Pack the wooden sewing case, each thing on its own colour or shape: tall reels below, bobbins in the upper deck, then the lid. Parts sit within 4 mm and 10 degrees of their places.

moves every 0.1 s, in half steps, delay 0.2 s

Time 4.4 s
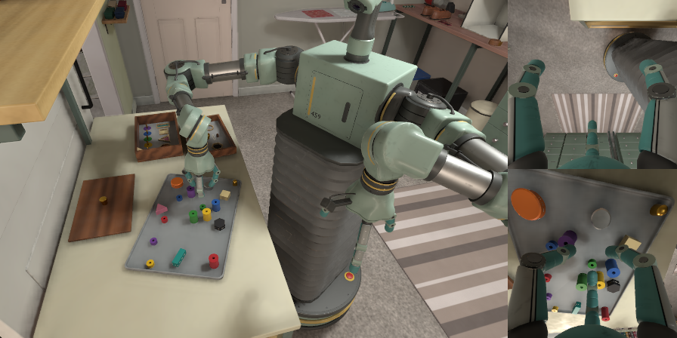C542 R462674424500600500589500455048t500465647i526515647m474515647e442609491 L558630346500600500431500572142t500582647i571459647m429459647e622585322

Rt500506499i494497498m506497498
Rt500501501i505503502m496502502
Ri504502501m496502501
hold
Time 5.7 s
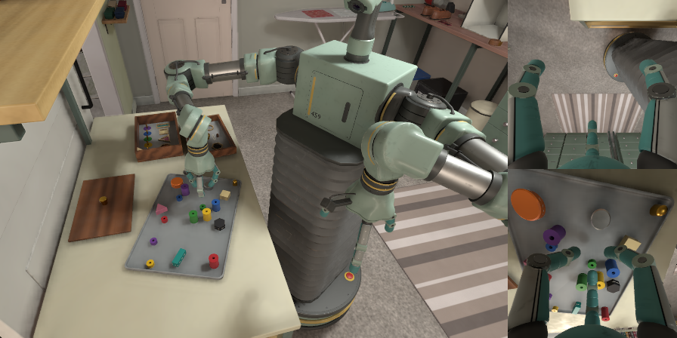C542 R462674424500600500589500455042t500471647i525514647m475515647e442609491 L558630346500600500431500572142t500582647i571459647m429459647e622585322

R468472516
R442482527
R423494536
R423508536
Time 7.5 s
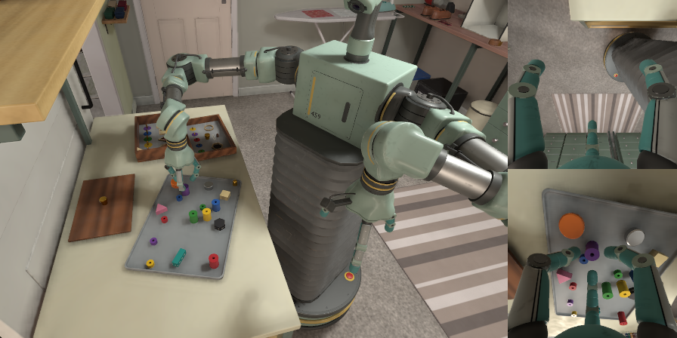C542 R446675431500600500589500455042t500471647i525514647m475515647e442607501 L558630346500600500431500572142t500582647i571459647m429459647e622585322

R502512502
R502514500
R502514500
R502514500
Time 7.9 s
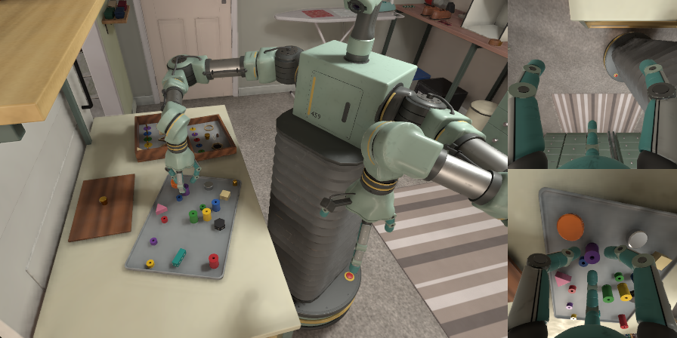C542 R446677431500600500589500455042t500471647i525514647m475515647e443608501 L558630346500600500431500572142t500582647i571459647m429459647e622585322

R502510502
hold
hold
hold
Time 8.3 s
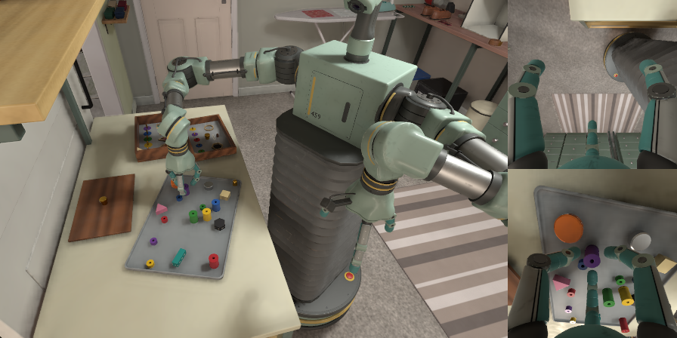C542 R446680431500600500589500455042t500471647i525514647m475515647e443610501 L558630346500600500431500572142t500582647i571459647m429459647e622585322

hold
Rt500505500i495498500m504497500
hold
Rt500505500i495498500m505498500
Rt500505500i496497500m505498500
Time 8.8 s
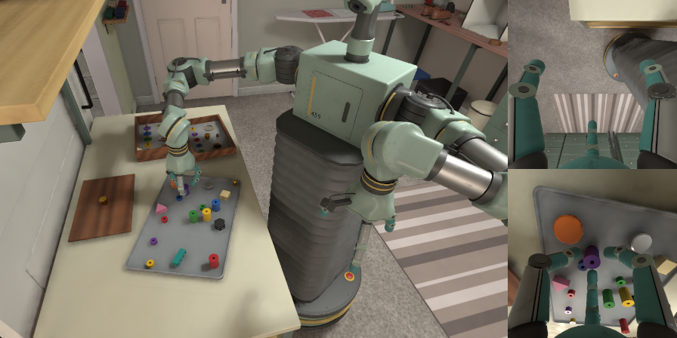C542 R446680431500600500589500455038t500474647i523513647m476513647e443610501 L558630346500600500431500572142t500582647i571459647m429459647e622585322

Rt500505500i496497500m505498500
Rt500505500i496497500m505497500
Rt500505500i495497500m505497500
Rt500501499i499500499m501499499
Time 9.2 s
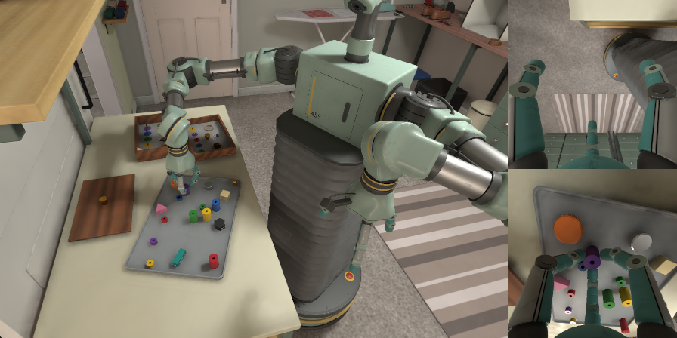C542 R446680431500600500589500455026t500480647i518510647m482511647e443610501 L558630346500600500431500572142t500582647i571459647m429459647e622585322

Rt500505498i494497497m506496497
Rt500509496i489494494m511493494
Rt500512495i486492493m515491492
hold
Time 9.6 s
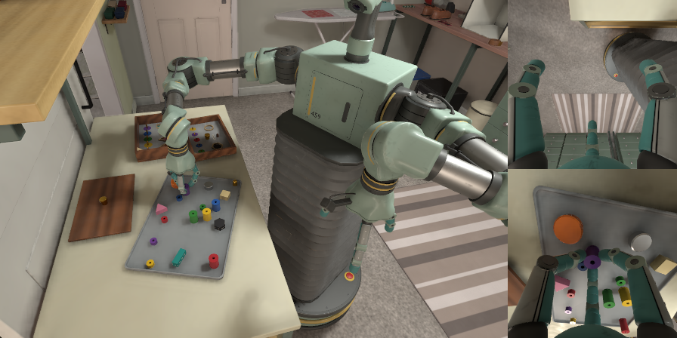C542 R446680431500600500589500455023t500481647i517510646m483510647e443610501 L558630346500600500431500572142t500582647i571459647m429459647e622585322

R502490500t500508496i491495496m510494495
R502478500
R499458506
R494440513
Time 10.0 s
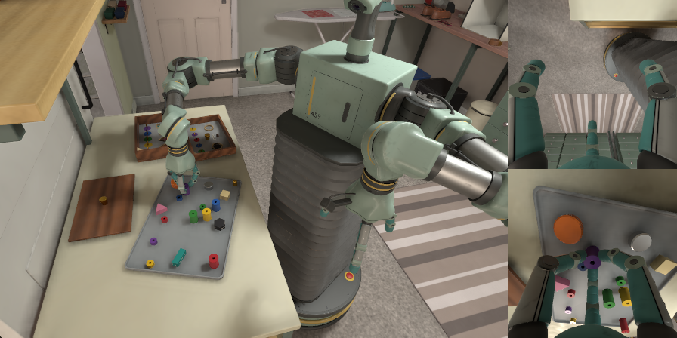C542 R446680431500600500589500455022t500482646i516509646m483510647e443610501 L558630346500600500431500572142t500582647i571459647m429459647e622585322

R486430528
R474430547
R460442569
R447456592
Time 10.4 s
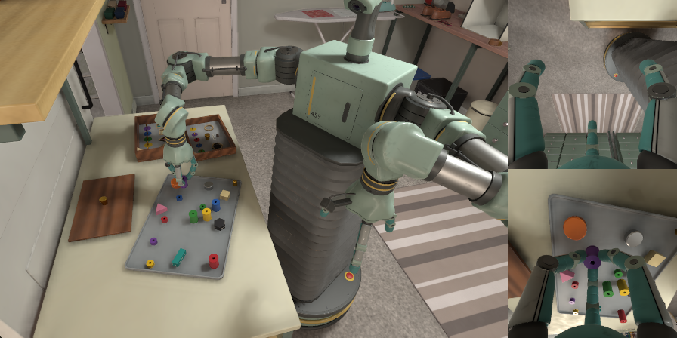C542 R444671433500600500589500455022t500481646i516509646m483510647e442606503 L558630346500600500431500572142t500582647i571459647m429459647e622585322

R437470609
R431482620
R427488623
R427492625
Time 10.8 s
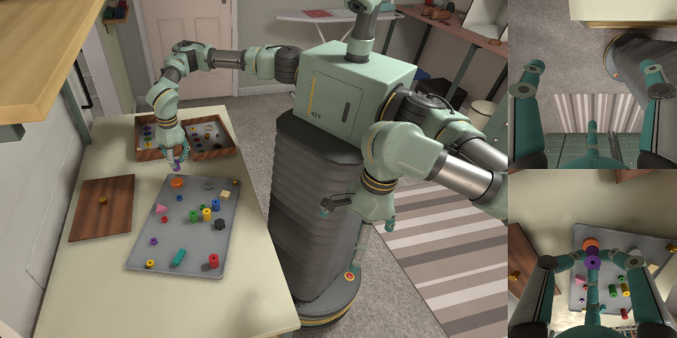C542 R436664448500600500589500455022t500481646i516509646m483510647e445601515 L558630346500600500431500572142t500582647i571459647m429459647e622585322

R427494625
R427496625m509493495
R427496625
R427496625
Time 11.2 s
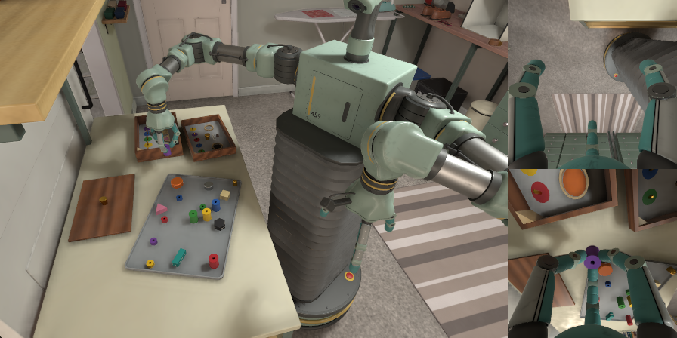C542 R424663467500600500589500455022t500481646i516509646m483510647e451599531 L558630347500600500431500572142t500582647i571459647m429459647e622585322

R429494626
R429494626
R429494626
R427496625
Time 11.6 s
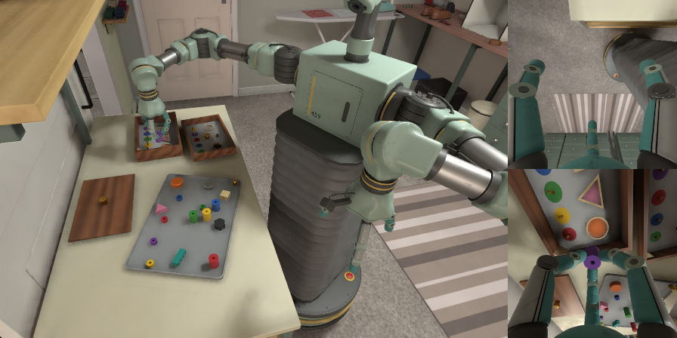C542 R412663487501600500589499455022t500481646i516509646m483510646e456598540 L558630347500600500431500572142t500582647i571459647m429459647e622585322

R427496625
R427498625
R431504620
R437514611i490494495m511492495
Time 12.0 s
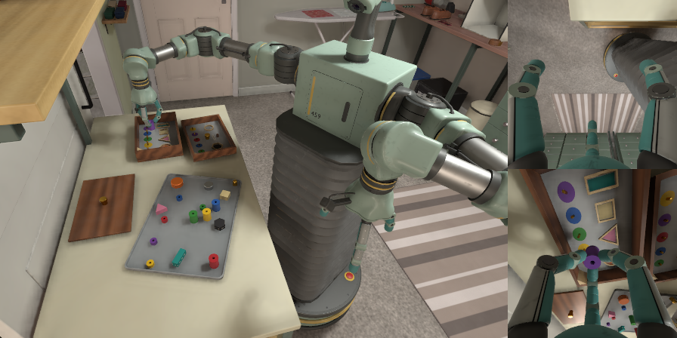C542 R400663507501600500589499455022t500481646i516509646m483510646e459598545 L558630347500600500431500572142t500582647i571459647m429459647e622585322

R450526590t500510496i488493494m512491494e479504473
R465536564t500511495i487493493m514491492
R479536539t500509496i489494495m512492494
R491530521t500508497i492495496m509493495
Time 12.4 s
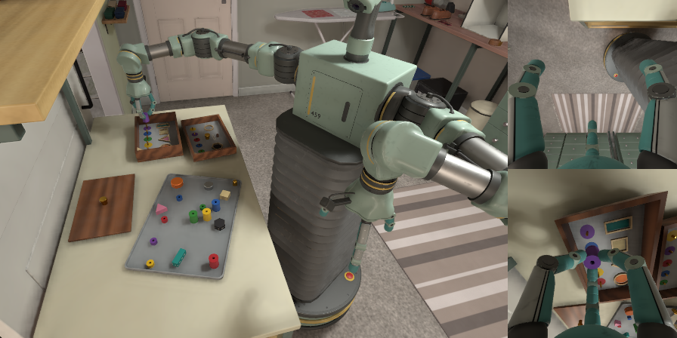C542 R390666524501600500589499455022t500481646i516509646m483510647e457599542 L558630347500600500431500572142t500582647i571459647m429459647e622585322

R499520510
hold
hold
hold
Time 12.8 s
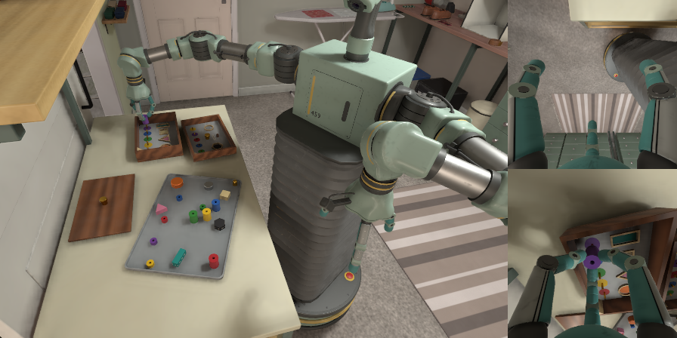C542 R387671528500600500589500455022t500481647i516509646m483510646e456600540 L558630347500600500431500572142t500582647i571459647m429459647e622585322

hold
hold
hold
R504496499
R504496497
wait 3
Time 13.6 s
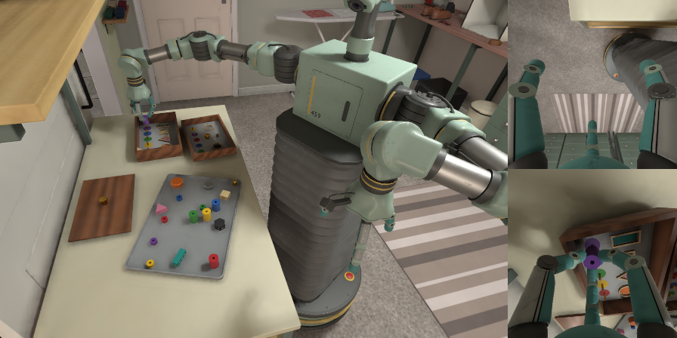C542 R387672528500600500589500455022t500481647i516509646m483510646e456600540 L558630347500600500431500572142t500582647i571459647m429459647e622585322

hold
R504500501
R504504503
R504508503
R504510503
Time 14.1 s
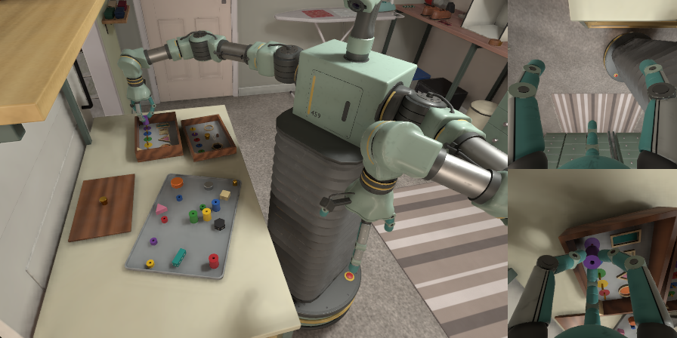C542 R387672527500600500589500455022t500481647i516509646m483510646e456600540 L558630347500600500431500572142t500582647i571459647m429459647e622585322

R504512501
R504510499
R502510498
R502510500
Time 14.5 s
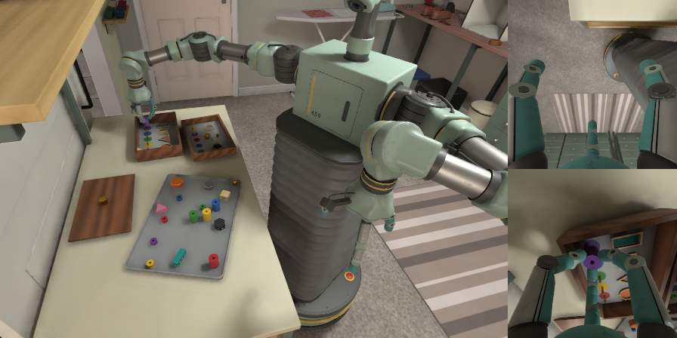C542 R388674528500600500589500455022t500481647i516509646m483510646e456601540 L558630347500600500431500572142t500582647i571459647m429459647e622585322

R502512500
R504512501
R504510501
R504508501
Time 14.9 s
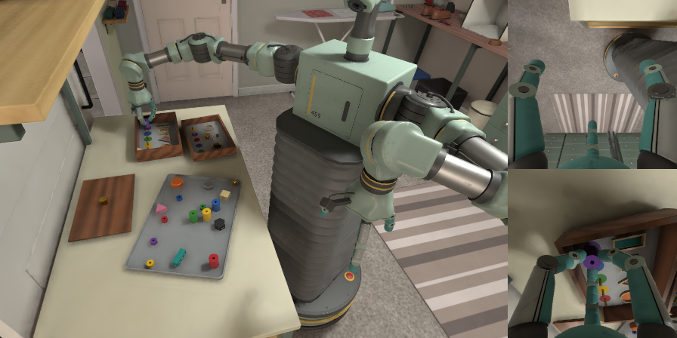C542 R387677528500600500589500455022t500481647i516509646m483510646e455601539 L558630347500600500431500572142t500582647i571459647m429459647e622585322

hold
hold
R502498498
hold
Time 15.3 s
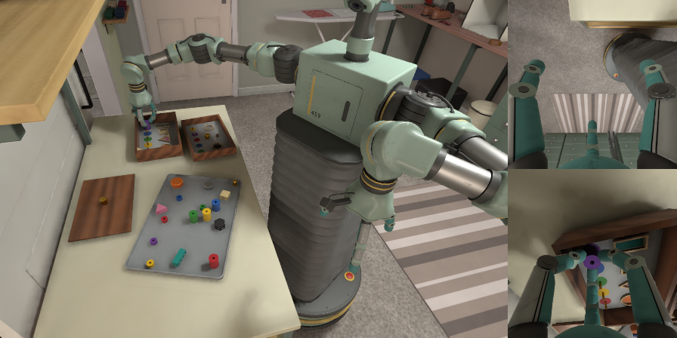C542 R388678528500600500589500455022t500481647i516509646m483510646e455602539 L558630347500600500431500572142t500582647i571459647m429459647e622585322

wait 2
Rt500504498i496497498m505497498
Rt500501500i499500500m501500500
Rt500498500i501501500m499501500
Rt500497500i502501500m497501500
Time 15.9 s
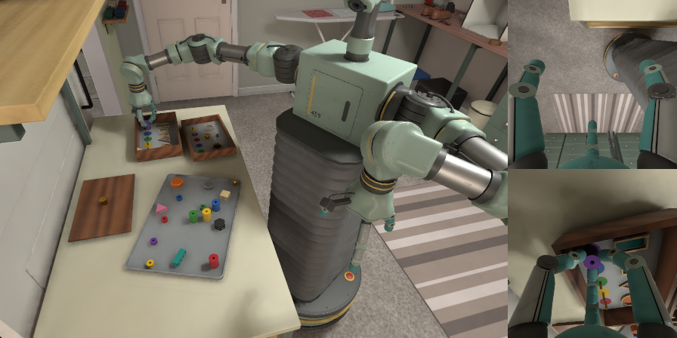C542 R387678528500600500589500455023t500480647i517509646m483510647e455602539 L558630347500600500431500572142t500582647i571459647m429459647e622585322

Rt500496500i503502500m497501500
Ri503502500m497501500
R504496501t500498500
Ri502501500m499501500
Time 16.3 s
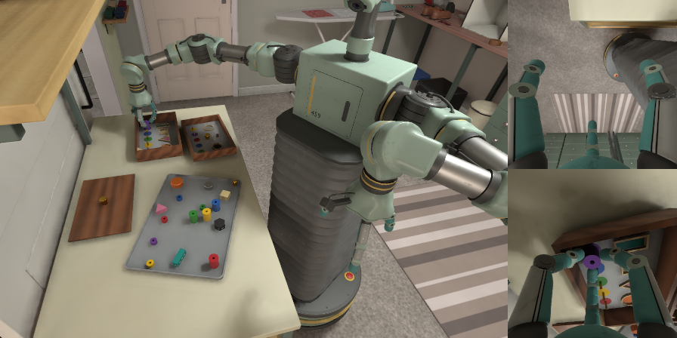C542 R387678528500600500589500455030t500477647i519511647m480511647e455602539 L558630347500600500431500572142t500582647i571459647m429459647e622585322

Ri501501500
hold
Rt500496500i503502500m497502500
R504494501
R504488501i503502500
R504482501
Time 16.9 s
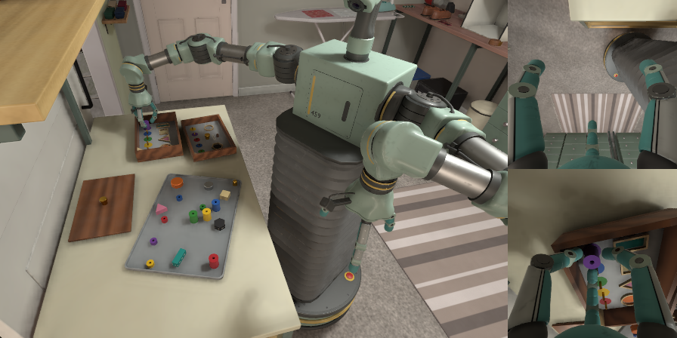C542 R388678528500600500589500455037t500473647i523513647m478513647e455602539 L558630347500600500431500572142t500582647i571459647m429459647e622585322

R504476499
R504468499
R512462487m499501500
R524458471
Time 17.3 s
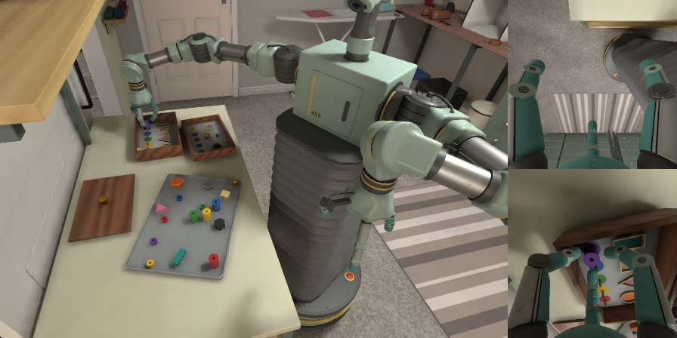C542 R388676528500600500589500455041t500472647i525514647m476514647e456601539 L558630347500600500431500572142t500582647i571459647m429459647e622585322

R544464445m499500500
R563470420500498500500
R580478400
R590486389500496500500
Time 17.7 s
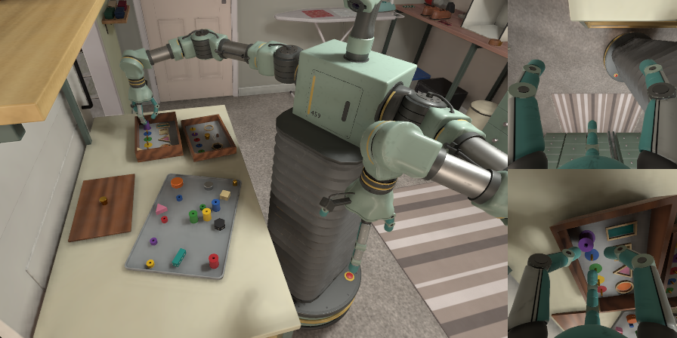C542 R391671522500600500589500455042t500472647i525514647m475514647e458599542 L558630347500600500431500572142t500582647i571459647m429459647e622585322

R593492381
R595494382498496500500
R595496380498496500500
R595496380498494500500
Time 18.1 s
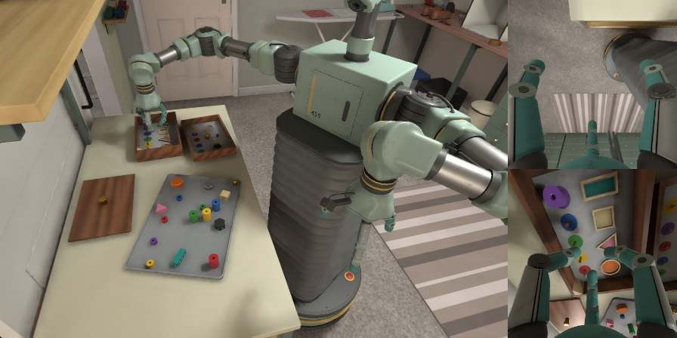C542 R405669505500600500590501457042t500472647i525514647m475514647e461598547 L558630347500600500431500572142t500582647i571459647m429459647e622585322

R595496380
R595496382500494498500e468504455
R595498382e461502444
R595498382500494500500
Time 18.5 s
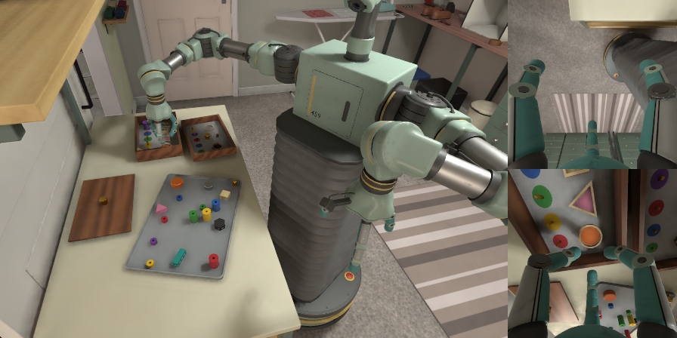C542 R419669485499600500591500459042t500472647i525514647m475514647e459599544 L558630347500600500431500572142t500582647i571459647m429459647e622585322

R595498382
R595496382498494500500
R595496382
R595496382498494498500
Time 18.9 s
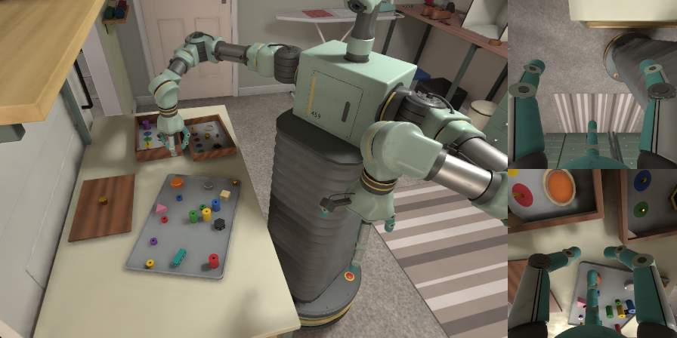C542 R434669466499600500592501462042t500472647i525514647m475514647e453600535 L558630347500600500431500572142t500582647i571459647m429459647e622585322

R595496382
R595496382500494500500
R593498381e468512363
R595498382500496500500
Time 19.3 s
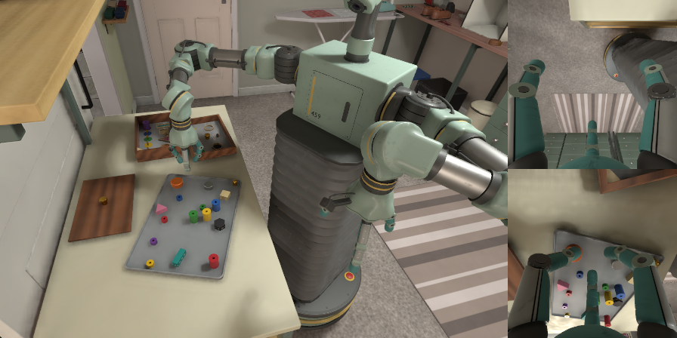C542 R448669447500600500593500464042t500472647i525514647m475514647e446602520 L558630347500600500431500572142t500582647i571459647m429459647e622585322

R592500383500496500500
R592502385
R583508396498496500500
R568516416
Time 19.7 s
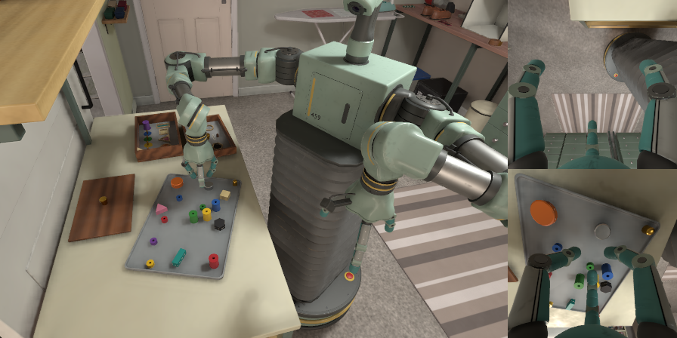C542 R463669428500600500594500467042t500472647i525514647m475514647e442604497 L558630346500600500431500572142t500582647i571459647m429459647e622585322

R548522442
R528522469
R512518487
hold
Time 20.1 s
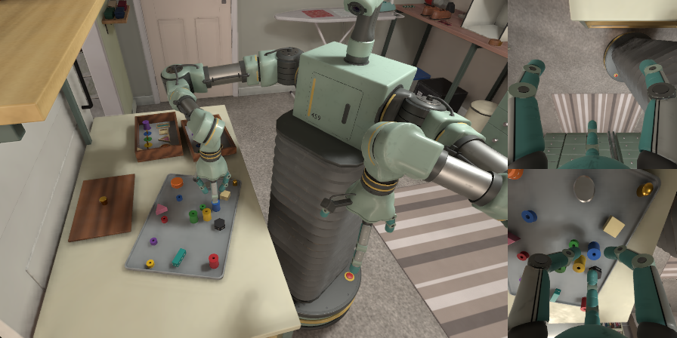C542 R473672415500600500595500468042t500472647i525514647m475514647e442607479 L558630346500600500431500572142t500582647i571459647m429459647e622585322

hold
hold
hold
hold
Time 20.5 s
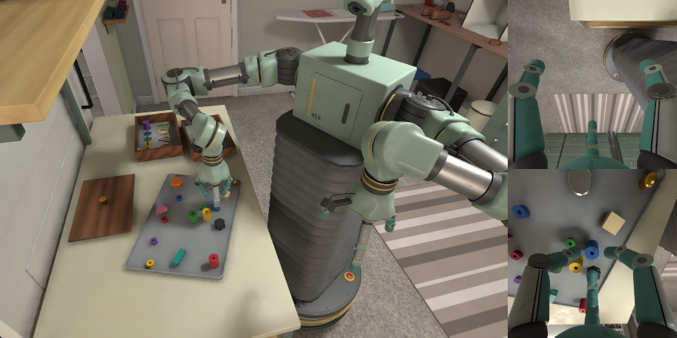C542 R474674413500600500595500468042t500472647i525514647m475514647e443609477 L558630346500600500431500572142t500582647i571459647m429459647e622585322

hold
R499498504
hold
R499500504
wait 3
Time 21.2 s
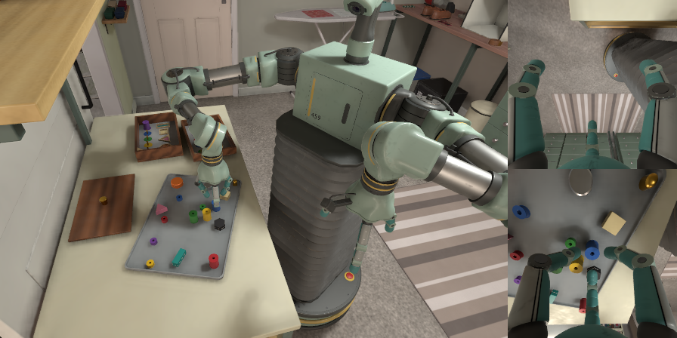C542 R474674414500600500595500468042t500472647i525514647m475514647e443609477 L558630346500600500431500572142t500582647i571459647m429459647e622585322

hold
R500502502
R502506502
R502510502
R502512502
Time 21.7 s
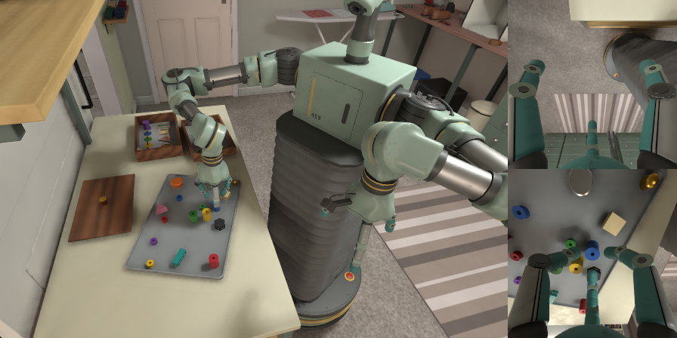C542 R474674414500600500595500468042t500472647i525514647m475514647e443610477 L558630346500600500431500572142t500582647i571459647m429459647e622585322

R500512502
R500514502
R500514502
R502514502
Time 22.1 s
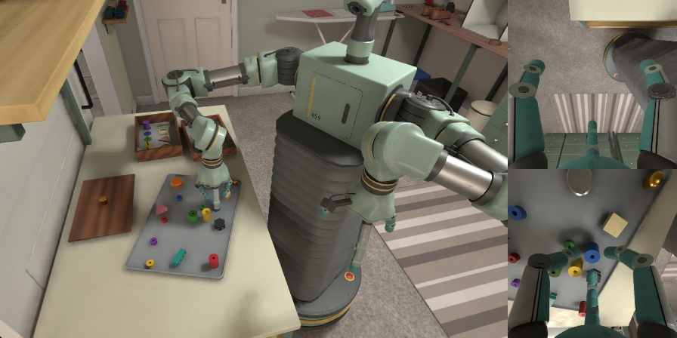C542 R474677414500600500595500468042t500472647i525514647m475514647e443611477 L558630346500600500431500572142t500582647i571459647m429459647e622585322

R502512502
R502512502
hold
hold
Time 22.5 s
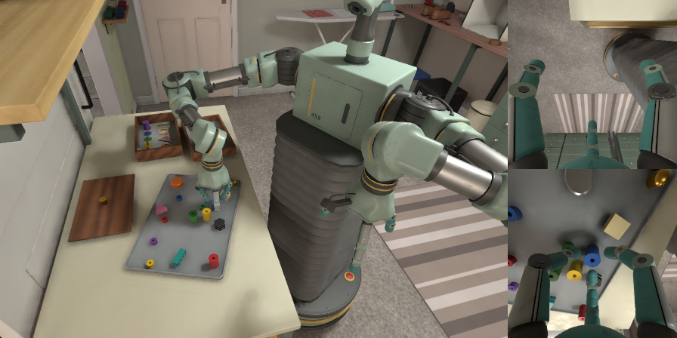C542 R474679414500600500595500468042t500472647i525514647m475514647e443613477 L558630346500600500431500572142t500582647i571459647m429459647e622585322

hold
hold
Rt500505500i496498500m505498500
Rt500506500i496497500m505497500
Rt500506500i496497500m505497500
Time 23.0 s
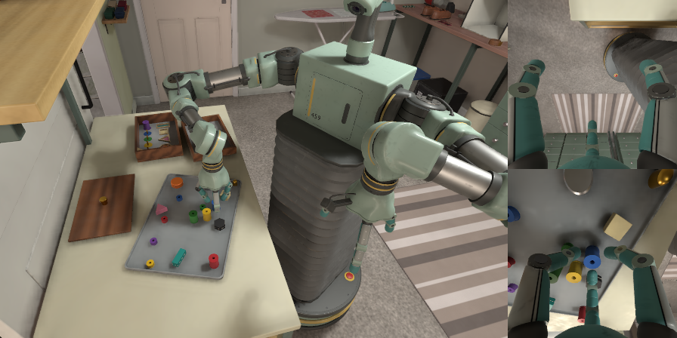C542 R474680414500600500595500468041t500472647i525514647m475514647e443613477 L558630346500600500431500572142t500582647i571459647m429459647e622585322

Rt500506500i495497500m505497500
Rt500506500i495498500m505497500
Rt500506500i495498500m505497500
Rt500501500i495497500m501499500
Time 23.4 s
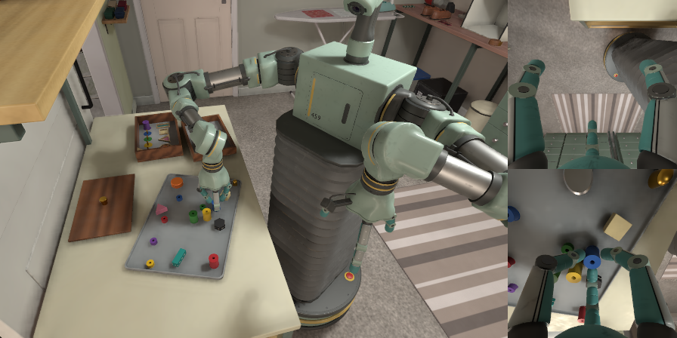C542 R474680414500600500595500468027t500480647i519511647m481511647e443613477 L558630346500600500431500572142t500582647i571459647m429459647e622585322

Rt500504498i495497498m506496497
Rt500509495i490494494m512493493
Rm512494494
R500496502
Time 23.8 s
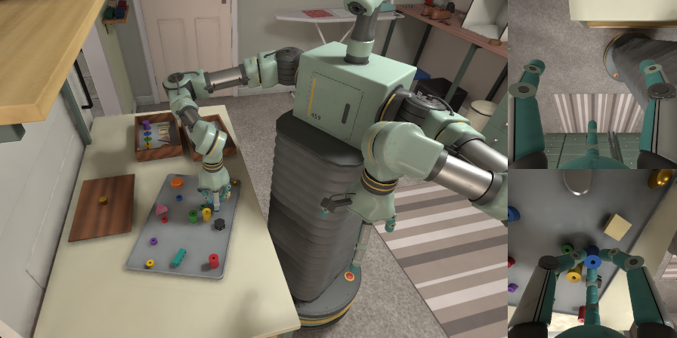C542 R474680414500600500595500468023t500482647i517510647m482510647e443613477 L558630346500600500431500572142t500582647i571459647m429459647e622585322

R502484502
R499468504
R494446511
R485430522
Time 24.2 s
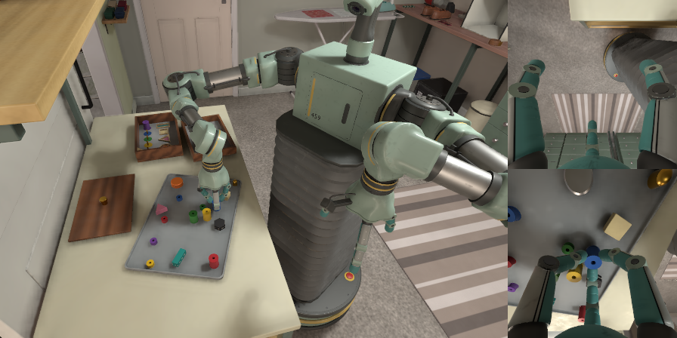C542 R474679414500600500595500468022t500483646i517510646m483510647e443613477 L558630346500600500431500572142t500582647i571459647m429459647e622585322

R470428540502502500500
R454434560
R436450582500504500500
R422466601500506500500
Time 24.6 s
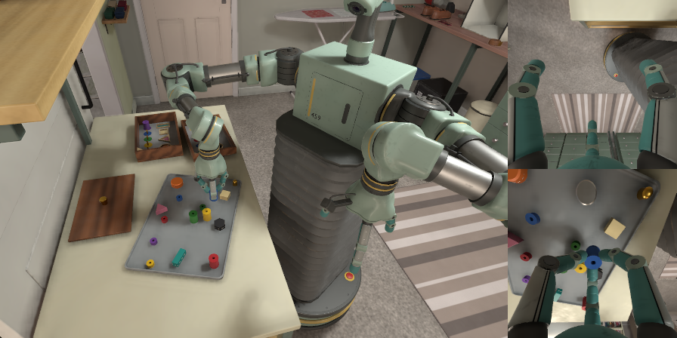C542 R471669417500600500595500468022t500483646i517510646m483510647e442607480 L558630346500600500431500572142t500582647i571459647m429459647e622585322

R412478613500506500500
R407488619500506500500
R407492621500508500500
R407494621500508500500e530480623
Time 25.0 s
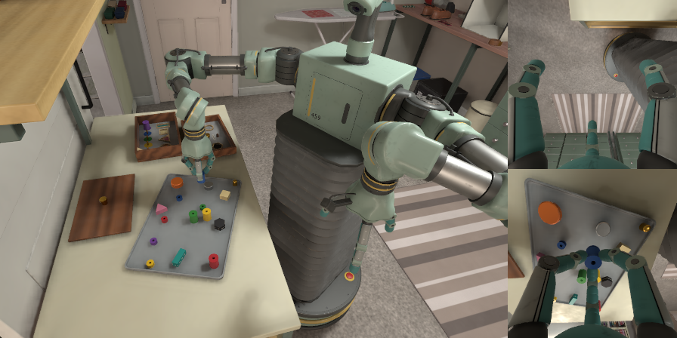C542 R458664433500600500594500465022t500483646i517510646m483510647e442602498 L558630346500600500431500572142t500582647i571459647m429459647e622585322

R407496621500508500500
R407496621500508500500
R407496621502508500500
R405496620502510500500
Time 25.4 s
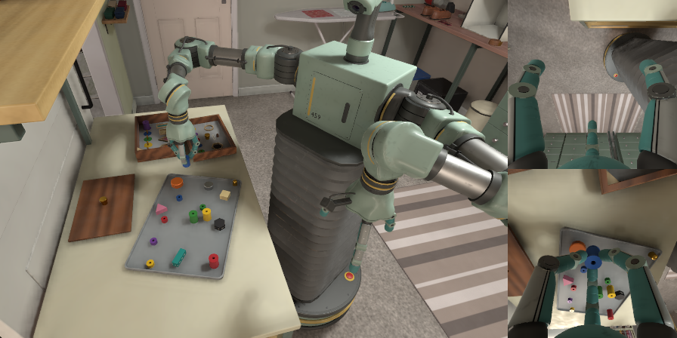C542 R443663452500600499592500461022t500483646i517510646m483510647e446599520 L558630347500600500431500572142t500582647i571459647m429459647e622585322

R405494620502510502500
R407496621500510502500
R407494621500508502500
R407494621500508500500
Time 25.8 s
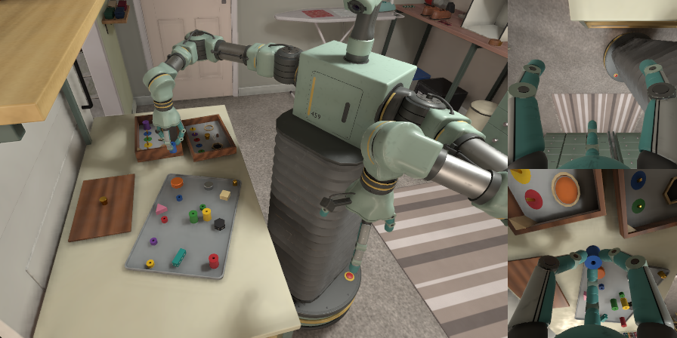C542 R428663471500600500590500456022t500483646i517510646m483510647e453598535 L558630347500600500431500572142t500582647i571459647m429459647e622585322

R407494621500508500500
R407496621502508500500
R407498621502508502500
R409500619i489494495m511493494
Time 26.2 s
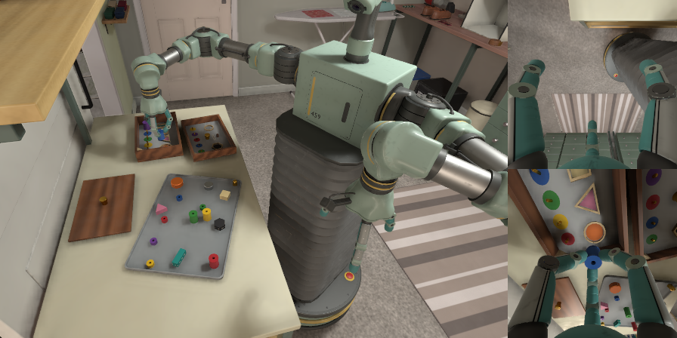C542 R412663490501600500588499452022t500483646i517510646m483510647e458598543 L558630347500600500431500572142t500582647i571459647m429459647e622585322

R414508614500506502500t500509496i488494494m513492493
R422516602t500510496i487493494m514492493
R439528581i486492493m515492492
R458536557502502502500
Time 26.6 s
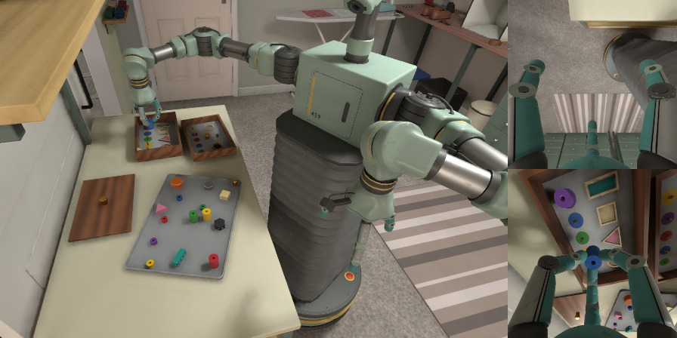C542 R398664509501600500586499449022t500483646i517510646m483509647e459598544 L558630347500600500431500572142t500582647i571459647m429459647e622585322

R478536531t500509496i488494494m513493493
R492528515t500507497i490495496m510494495
R499516506
Rm511494495
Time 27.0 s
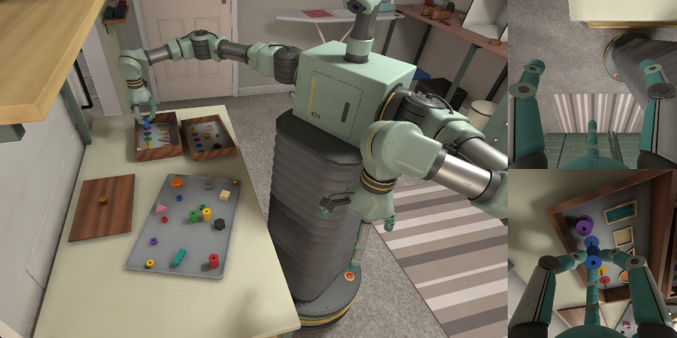C542 R390670517501600500586499448022t500483647i517510646m483509647e457600541 L558630347500600500431500572142t500582647i571459647m429459647e622585322

Ri490495495
hold
hold
hold
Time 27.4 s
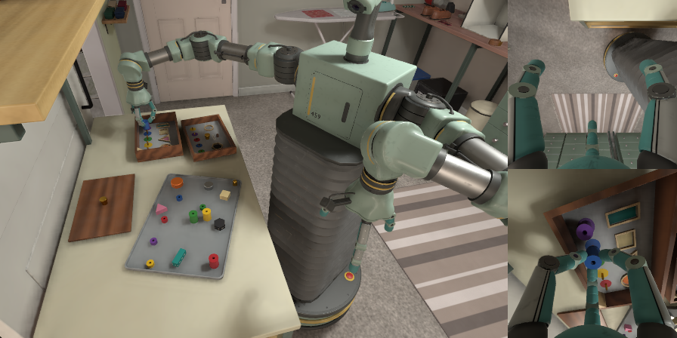C542 R390671518500600500586500448022t500483647i517510646m483510647e456600541 L558630347500600500431500572142t500582647i571459647m429459647e622585322

R504496499
R504494497
R504494497
hold
hold
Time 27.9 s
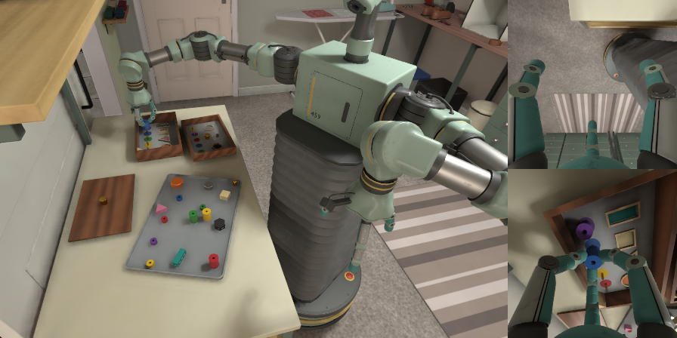C542 R390671518500600500586500448022t500483647i517510646m483510647e456600541 L558630347500600500431500572142t500582647i571459647m429459647e622585322

hold
R504498501
R504502501e495494495
R504506503
R502510500
R502512500
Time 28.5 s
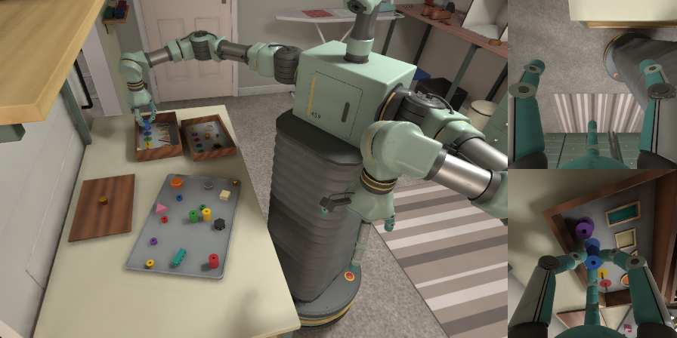C542 R390672518500600500586500448022t500483647i517510646m483510647e456600541 L558630347500600500431500572142t500582647i571459647m429459647e622585322

R502512500
R504512501
R504512501
R504512501
